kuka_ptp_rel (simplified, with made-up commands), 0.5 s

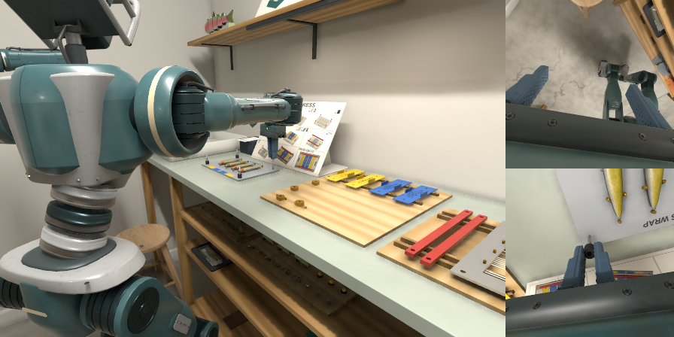R joints 87 34 -84 58 -94 92 -116, 600 -279 70, 0 1 -100, 64 76 0, 14. L joints -12 116 26 111 118 -93 30, 365 370 235, 0 0 -100, 0 -100 0, 110. Torso joints 368. Base. Camera -458 -530 327, 92 29 -28, 29 -96 -3

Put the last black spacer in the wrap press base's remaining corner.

R: PTP_REL {A1 -1.19, A2 -0.06, A3 -0.25, A4 -0.14, A5 -0.37, A6 -1.30, A7 -0.08}
R: GRIP(8.0)
